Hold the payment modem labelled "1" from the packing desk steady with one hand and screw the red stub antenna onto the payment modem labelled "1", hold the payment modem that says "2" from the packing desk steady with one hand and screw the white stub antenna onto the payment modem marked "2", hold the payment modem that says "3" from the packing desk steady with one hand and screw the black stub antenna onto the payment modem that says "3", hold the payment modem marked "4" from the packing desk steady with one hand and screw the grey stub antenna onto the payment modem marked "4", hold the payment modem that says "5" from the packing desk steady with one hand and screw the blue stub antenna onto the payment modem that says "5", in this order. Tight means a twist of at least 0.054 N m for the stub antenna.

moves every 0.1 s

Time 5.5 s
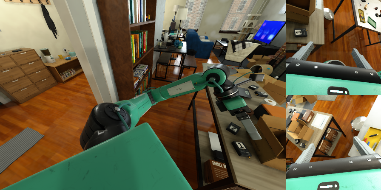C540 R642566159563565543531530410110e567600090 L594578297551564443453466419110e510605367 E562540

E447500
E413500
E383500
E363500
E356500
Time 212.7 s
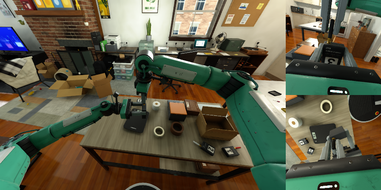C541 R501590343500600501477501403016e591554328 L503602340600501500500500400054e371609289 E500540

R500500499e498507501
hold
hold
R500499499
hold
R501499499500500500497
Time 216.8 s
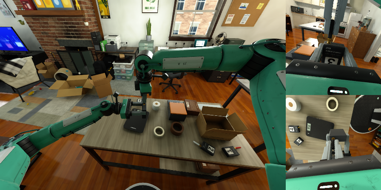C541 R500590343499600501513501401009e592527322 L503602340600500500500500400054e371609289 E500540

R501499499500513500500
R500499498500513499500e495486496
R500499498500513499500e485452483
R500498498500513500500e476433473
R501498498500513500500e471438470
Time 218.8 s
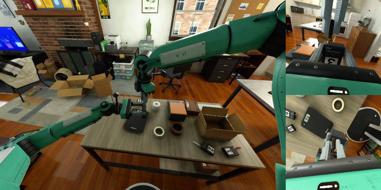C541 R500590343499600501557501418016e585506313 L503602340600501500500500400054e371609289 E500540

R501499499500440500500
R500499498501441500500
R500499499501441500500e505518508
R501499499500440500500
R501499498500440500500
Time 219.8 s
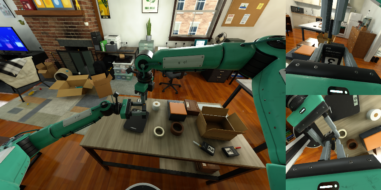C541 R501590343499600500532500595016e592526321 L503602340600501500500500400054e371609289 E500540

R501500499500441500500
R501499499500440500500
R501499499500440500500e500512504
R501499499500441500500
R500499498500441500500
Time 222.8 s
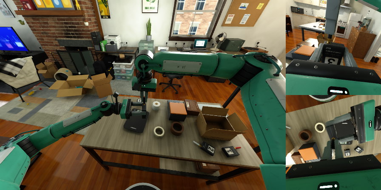C541 R501590343500600500403500523009e593536324 L503602340600500500500500400054e371609288 E500540

R500499499501558500500
R500499498501558500500
R500500498500558500500e498489497
R501499499500559500500
R500499499500559500500
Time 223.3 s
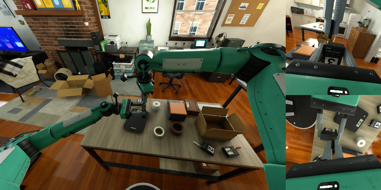C541 R501590343499600500465500594009e592529322 L503602340600500501501500400054e371609288 E500540

R500499499500559500500
R500499498500559500500e496485496
R500499499500559500500
R500499499500558500500
R500499499500558500500e494485495
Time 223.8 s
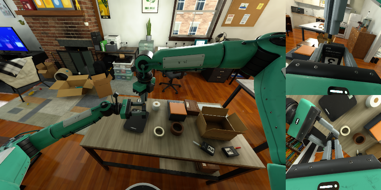C541 R501590343499600500574501567009e591522320 L503602340600500501501500400054e371609288 E500540

R501499499500559500500
R500499499500559500500
R501499499500558500500
R501499499500559500500e491482493
R501499499500559500500
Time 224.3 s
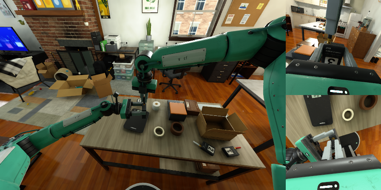C541 R501590343499600501594501465009e588512316 L503602340600500501501500400054e371609289 E500540

R500498499500559500500
R501499499500559500500
R501499499500559500504e487480490
R501499499500559500500
R501498499500552500500
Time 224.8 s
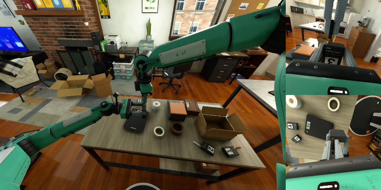C541 R500590343500600501523501403009e582501311 L503602340600500500500500400054e371609289 E500540

R500499499500530500500
hold
hold
hold
hold
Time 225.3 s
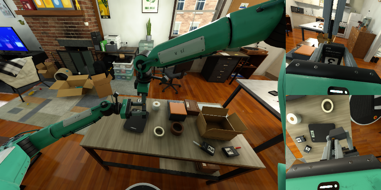C541 R500590343500600501486501401009e580499309 L503602340600500500500500400054e371609289 E500540

hold
R501499499500505500500
R501499499500509500500
R501499499500507500500
hold
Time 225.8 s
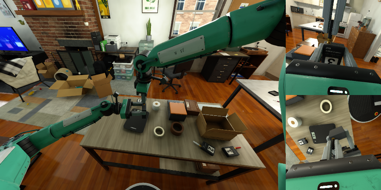C541 R501590343500600500478501402009e580498309 L503602340600500500500500400054e371609289 E500540

hold
hold
hold
R501498499
R502498499
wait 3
R501499499500501500519
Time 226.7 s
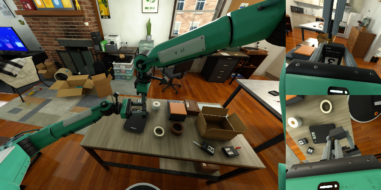C541 R501590343500600500478500402009e580498309 L503602340600500500500500400054e371609289 E500540

hold
hold
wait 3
R501498498
R501496498
R501492499e499497497
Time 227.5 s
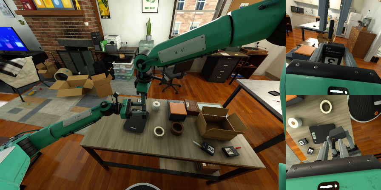C541 R501590343500600500477500403028e580498308 L503602340600501500500500400054e371609289 E500540

R503487500501499500500
R506484500501498500500
R516485501500495500500 L499500499
R527488504500492500500 L495501499
R539495507500488500500 L490503499500501501500
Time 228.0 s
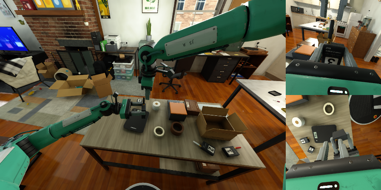C541 R505583344500600501482501402028e587496305 L503602340600500500500500400054e371609288 E500540

R549501509501485499500 L484506500502502502500
R557507510501483499500 L479511502505505505500
R560510511501481499500 L475517504508508508500
R562512512502481498500 L473524508513513513500
R562512512502481497500 L472529510516516517500
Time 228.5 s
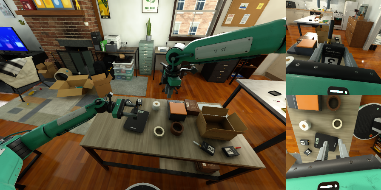C541 R537586351501600504516503401028e611504300 L490610342598514489487512401054e367605286 E500540

R562512512503481497500e545530487 L472532513519519520500
R562512512503481496500e544532485 L472534514521520522500
R562512513503480496500e541535484 L473536516522521523500
R561511513504480495500e536533482 L471536516522521523500
R562511513504481494500 L470535517522521523500
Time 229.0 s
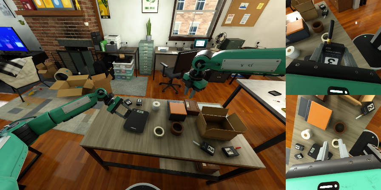C541 R570593359505599510551506414028e634521290 L474629350577557469445532422054e370596297 E500540

R561510513504481494500e529529479 L469534518522521523500
R561510513505481493500e527531479 L469534519522521523500
R562511513505482493500e523526478 L469533520522521523500
R562511513505482492500e518518478 L468532521522521523500
R561511514505481491500e516521480 L469532522521521523500e510487513
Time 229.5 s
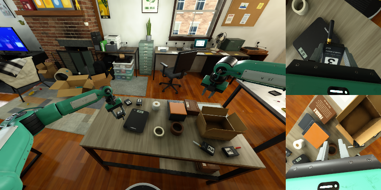C541 R603600366512597521577504437028e648535277 L457647361534591477410524463054e375589305 E500540

R560510514506481490500e515523481 L472532520519519521500
R561510514506482489500 L476531518517516518500
R560509514506482488500 L482532513514512513500
R557508514506483488500 L487532509510509509500
R549507512505486490500 L493531504506505505500
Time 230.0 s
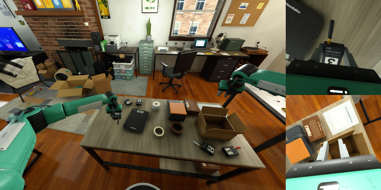C541 R636606374521591536594491466028e655545266 L445665369502600498400502492054e378588308 E500540

R540505510504489491500 L497527502503502502500
R527503507503492493500 L500521500
R516501504503495496500 L500516499
R506499501502497498500 L499510499
R501498500 L499507499
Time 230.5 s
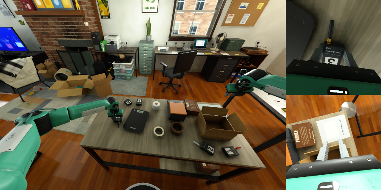C541 R650608378525587543596483478028e657548263 L445676370500600500400500494054e381592308 E500540

L499504499
L500502499
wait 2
L499501499
hold
R497498499e498495504
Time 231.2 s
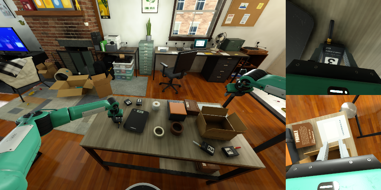C541 R650608378525587543596483478028e656548263 L445677370500600500400500494054e381593308 E500540

R496498499
hold
hold
hold
L499501499500501500513
hold
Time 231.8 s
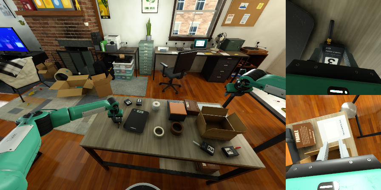C541 R649608378525587543596483478028e656547263 L445677370500600500400500494067e381593308 E500540

L500500499501500500500
R499498499 L500499499
L499498499
L499496499
L499492500
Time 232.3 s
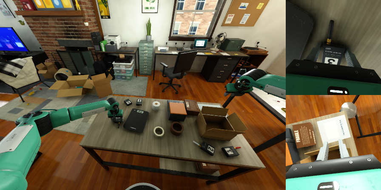C541 R649608378525587543596483478028e656547263 L445677370500600501400500494067e381593308 E500540

L499487500
L498481499
L496474497
L491470496501498501500
L483471494502496502500
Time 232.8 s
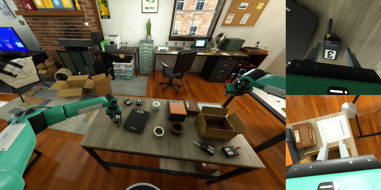C541 R649608378525587543596483478028e656547263 L444667369500600501400500494067e377588307 E500540

L472475491502495502500
L461481487503494503500
L453486484505492504500
L448489483506490504500
L446490483506490504500
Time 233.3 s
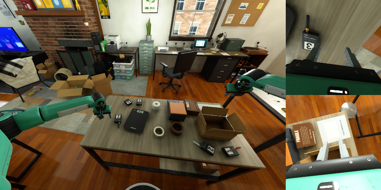C541 R649608378525587543596483478028e656547263 L425657364493599508402495482067e362581294 E500540

L445490482506490504500
L445490482506490504500
L444491482506490504500
L445491482507490504500
L445491481507490504500
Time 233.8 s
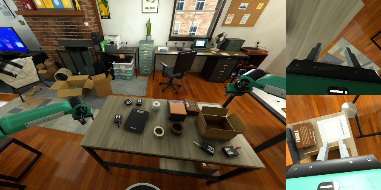C541 R649608378525587543596483478028e657547264 L393651354483597518408491461067e347575272 E500540

L445490481507491504500
L445490482508491503500
L445490482508490503500
L446490482508490503500
L446490482508491502500
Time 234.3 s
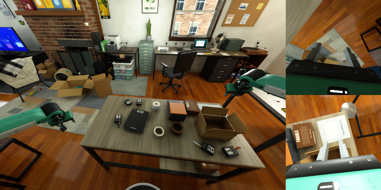C541 R649608378525587543596483478028e657547264 L367647345474593527416492446067e339567249 E500540

L447490483508491502500
L451491484507492502500
L459493486506493502500
L469494489505495501500
L479496493504496501500
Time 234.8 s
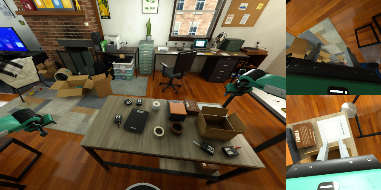C541 R649608379525587543596483478028e657547264 L341642337466588534425497434067e337560233 E500540

L488497496
L495498497
hold
L500499499
hold
B500499500
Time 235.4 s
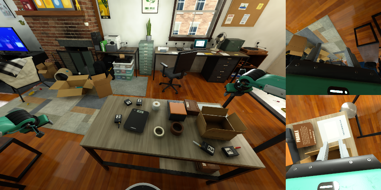C541 R649608379525587543596483478028e657547264 L337641335465587536427498432067e337560231 E500540

B500495500
B499489500
B498482500
B498475500
B498468500
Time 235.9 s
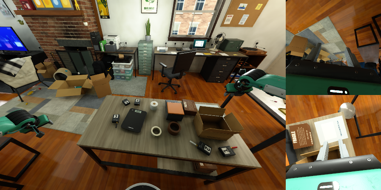C541 R650607378525587543596483478028e657547264 L337642335465587536427499432067e338560231 E500540

B497462501
B496456501
B496451500
B495447500
B495442501
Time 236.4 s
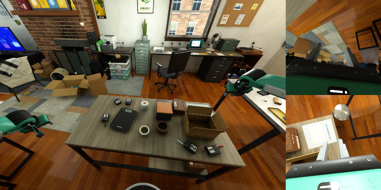C541 R650608378525587543596483478028e657547264 L337642335465587536427499432067e338560231 E500540

B495437501
B495434500
B494432500
B494429501
B494428501
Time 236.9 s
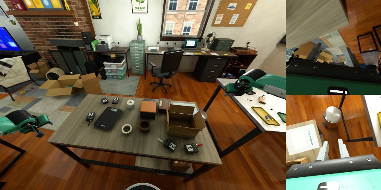C541 R649608378525587543596483478028e657547264 L337642335465587536427498432067e337560231 E500540

B494426501
B494426500
B494427500
B494428501
B494429501
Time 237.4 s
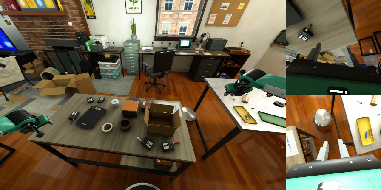C541 R649608379525587543596483478028e660547264 L336641335465587535427498432067e341560231 E500540

B494431501
B495434500
B495438500
B495443500
B496447501
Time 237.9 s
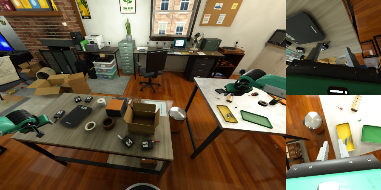C541 R649608379525587543596483478028e656547264 L336641335465587535427498432067e337560231 E500540

B496452501
B496457501
B497463500
B498469500
B498476500
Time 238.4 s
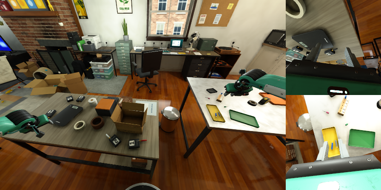C540 R649608379525587543596483478028e656547264 L336641335465586536427498432067e337560231 E500540

B498482500
B499490500
hold
hold
hold
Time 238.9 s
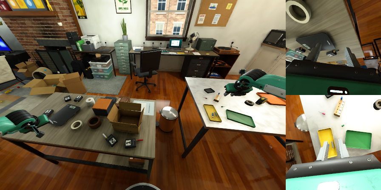C541 R649608379525587543596483478028e656547264 L336641335465587535427498432067e337560231 E500540

hold
hold
hold
hold
hold
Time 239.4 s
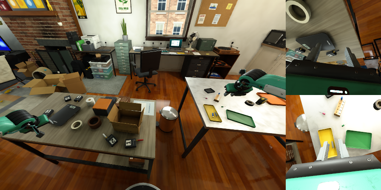C541 R649608379525587543596483478028e656547264 L337641335465587536427498432067e337560231 E500540

R500504498498500501496
R500510496495500503500
R501519494491500505500e497505510
R500528493488500507500e495507516
R500539491483500510500
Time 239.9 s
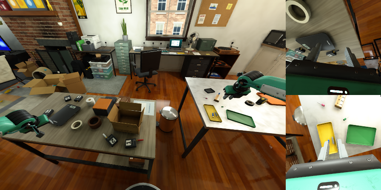C540 R650616377519593532597487480024e655549268 L337641335465587536427498432067e337560231 E500540

R500545489481499511500
R500547490482499511500
R500544491485500509500
R500536493489500506500
R500528495493500504500
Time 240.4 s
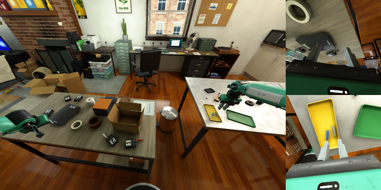C541 R649638372503600504599498483024e650555281 L337641335465587535427498432067e337560231 E500540

R500518497
R500511498
hold
R500500499500500500500
R500499499
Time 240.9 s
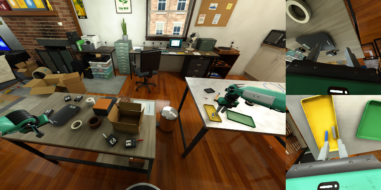C541 R649646372500600500599500483024e648557284 L337641335465587536427498432067e337560231 E500540

hold
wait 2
R501499499
R502499499
hold
R500500498
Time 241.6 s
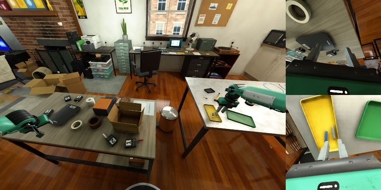C541 R650646372500600500599500483024e648558284 L337641335465587536427498432067e337560231 E500540

hold
R500499499
R501500500500500499497
R501502500499500496500
R502505501499500493497
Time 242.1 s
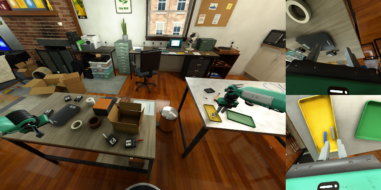C541 R650647372504600499598496483018e648558284 L337641335465587536427498432067e337560231 E500540

R502508502499500491500
R502509502498500489497
R503509502498501489500
R503509503498501489497
R503509502498500489500e491507513
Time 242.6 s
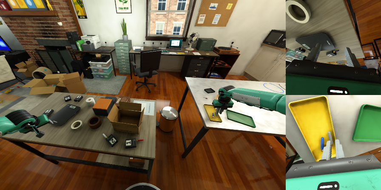C541 R652652374523597496596477483012e644558291 L337641335465587536427498432067e337560231 E500540

R501508502499500492497
R501508500500500496500
R501507500500500498497
R501505499
R499503499
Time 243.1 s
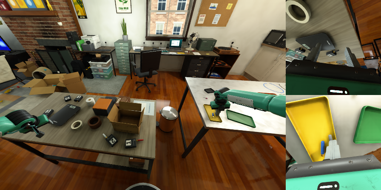C541 R652656374529596495594471483000e642561294 L337641335465587536427498432067e337559231 E500540

R498501499
R496501499
R494502500
R492502500
R491502500
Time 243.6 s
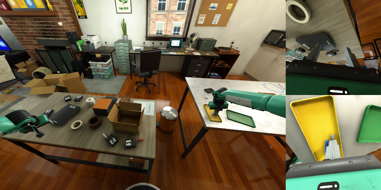C541 R649656375529596495594470483000e641561294 L337641335465587536427498432067e337560231 E500540

R492502500
R494502500
R496500500
R498498500
R499494499500500502500
